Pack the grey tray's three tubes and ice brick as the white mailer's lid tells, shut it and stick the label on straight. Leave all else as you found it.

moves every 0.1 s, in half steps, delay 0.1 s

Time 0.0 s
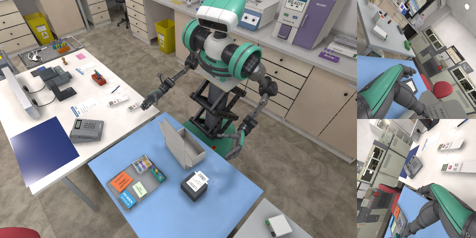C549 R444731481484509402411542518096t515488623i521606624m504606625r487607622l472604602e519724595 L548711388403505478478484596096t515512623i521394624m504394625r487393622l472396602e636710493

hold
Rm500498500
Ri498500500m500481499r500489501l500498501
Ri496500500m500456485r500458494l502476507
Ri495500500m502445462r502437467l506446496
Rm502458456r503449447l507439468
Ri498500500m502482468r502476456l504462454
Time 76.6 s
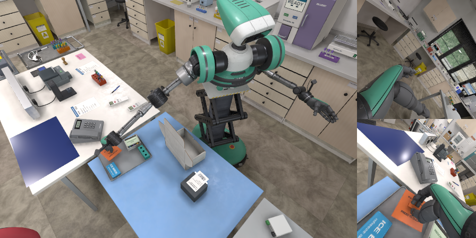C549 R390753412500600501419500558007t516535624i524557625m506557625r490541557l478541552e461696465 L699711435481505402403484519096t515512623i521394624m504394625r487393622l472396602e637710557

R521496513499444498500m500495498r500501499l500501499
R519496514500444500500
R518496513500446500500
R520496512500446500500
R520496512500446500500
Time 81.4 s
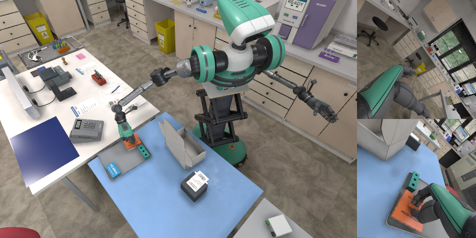C549 R417756432500600500548500412007t516535624i524557625m507557625r490542556l478542551e462692505 L699711435481505402403484519096t515512623i521394624m504394625r487393622l472396602e637710557

R498520501
hold
hold
R498522501
R498524501
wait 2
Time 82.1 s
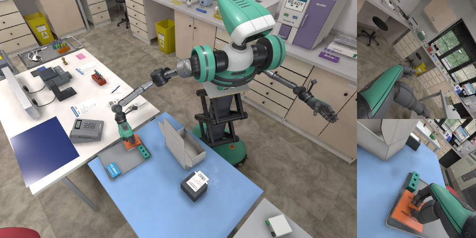C549 R417756431500600500548500412007t516534624i524556625m507557624r490542556l478542551e462693505 L699711435481505402403484519096t515512623i521394624m504394625r487393622l472396602e637710557

hold
R499526503
R497528504
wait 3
R497530504
hold
hold
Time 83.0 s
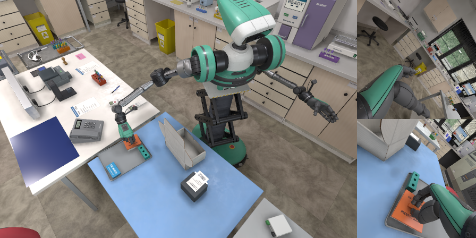C549 R417756431500600500548500412007t516534624i524556625m507557624r490542556l478542551e462693505 L699711435481505402403484519096t515512623i521394624m504394625r487393622l472396602e637710557

R497530504
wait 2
R497512504e499494507
R499492503
R498474501
R503456501498500501500
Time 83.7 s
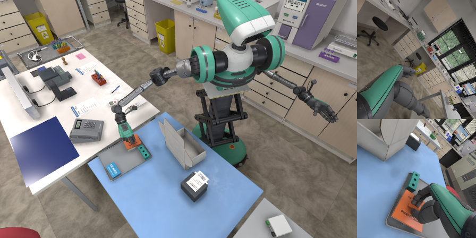C549 R417755431500600501548501412007t516535624i524557625m507557625r490542556l478542551e461691506 L698711435481505402403485518096t515512623i521394624m504394625r487393622l472396602e637710557

R522450511
R542456522
R556470531499498498500
R564482533e541512553
R574490539498496497500e555524554
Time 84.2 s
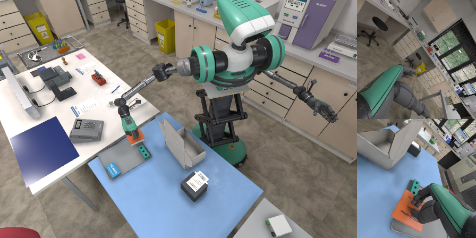C549 R427746437500600500549500413007t516535624i524557625m507557625r490542556l478542551e467690518 L699711435481505402403485518096t515512623i521394624m504394625r487393622l472396602e637710557

R583490546498496497500e564522558
R589488553497494495500e573522558
R592486559499494494500e583524554
R593484560498494492500
R595480559498494492500
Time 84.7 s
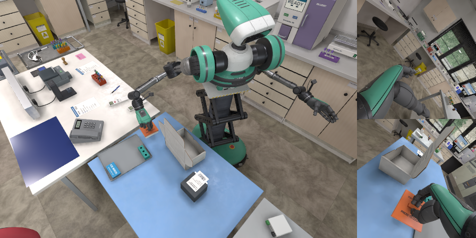C549 R449743450503600497552496415007t516535624i524557625m507557625r490542556l478542551e486696532 L699711435481505402403485518096t515512623i521394624m504394625r487393622l472396602e637710557

R594478553498494492500
R591474541496494493500e567470550
R583476518497494495500e537450546
R573476496e510438538
R569478464e499480510
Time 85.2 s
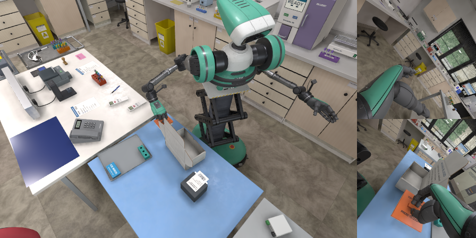C549 R471737457507600496556493417007t516535624i524557625m507557625r490542556l478542551e499687544 L699711435481505402403484518096t515512623i521394624m504394625r487393622l472396602e637710557

R567478435502498499500e489524484
R563482412502500503500e468544463
R558484403503502505500
R554486399504504507500
R551490403504504507500
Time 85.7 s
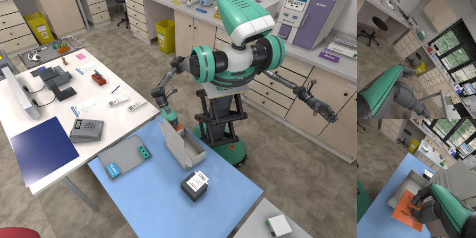C549 R486733437504600499555497417007t516535624i524557625m507557625r490542556l478542551e489694536 L699711435481505402403484519096t515512623i521394624m504394625r487393622l472396602e637710557

R543500421502504508500
R531508444501502506500t501511497r500501499
R516508471
hold
hold
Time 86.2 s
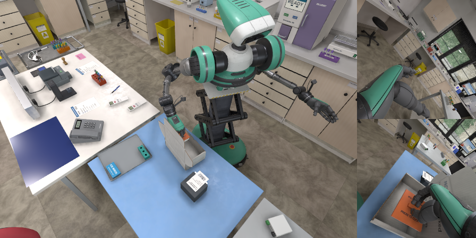C549 R492734424499600501554501416008t516535624i524557625m507557625r490543556l478542551e480698525 L699711435481505402403484518096t515512623i521394624m504394625r487393622l472396602e637710557

hold
hold
R503522501
R505544502
R504564503
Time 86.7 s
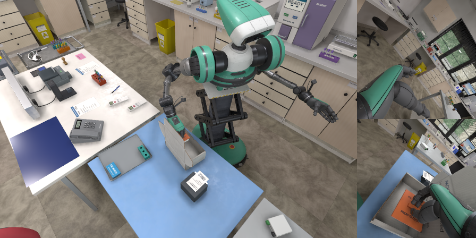C549 R493738425500600500554500416008t516535624i524557625m507557625r490543555l478542551e481698526 L699711435481505402403484518096t515512623i521394624m504394625r487393622l472396602e637710557

R501568502
R500572500
R500566500
R500550500
R500532500
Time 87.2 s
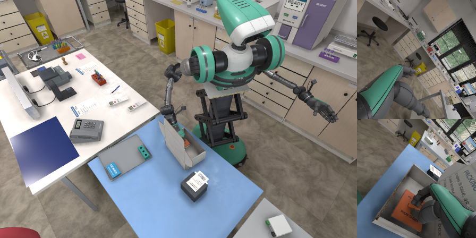C549 R493755425500600500554501416008t516535624i524557625m507557625r490543555l478542551e484701526 L699711435481505402403484518096t515512623i521394624m504394625r487393622l472396602e637710557

R502514499
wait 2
Rt500506499i499497499m499497499
Rt501500500i500499500m500499500
Rt500499500i500501500m500501500
Rt500499500i500502500m500502500
Rt500498500i500503500m500503500
Rt500497500i500503500m500503500
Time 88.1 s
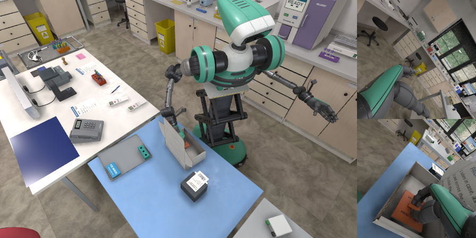C549 R493756425500600500554500416011t515533625i524558625m507559625r490543555l478542551e484701526 L699711435481505402403484518096t515512623i521394624m504394625r487393622l472396602e637710557

Rt500494500i500507500m500507500r500498504l500499503
R500500500t500496500r500499503
Rr500498507l501498506
Rr500499504l500499504
Rl500500503
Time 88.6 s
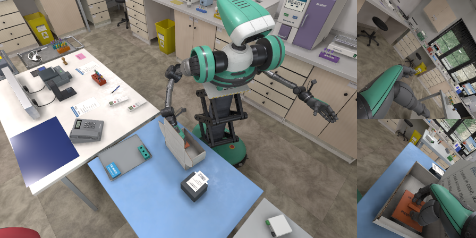C549 R493756425500600500554500416023t515528624i524566625m507566625r490541561l478540555e484701526 L699711435481505402403484518096t515512623i521394624m504394625r487393622l472396602e637710557

Rr500500502l500500502
Rr500500502
Rr500500502
Rr500500502l501500501
R501496502t500497500i500503500m500502500r500500502
R508476507t499490500i500508500m500508500
R516454512t500486500i500513500m500513500l500499501
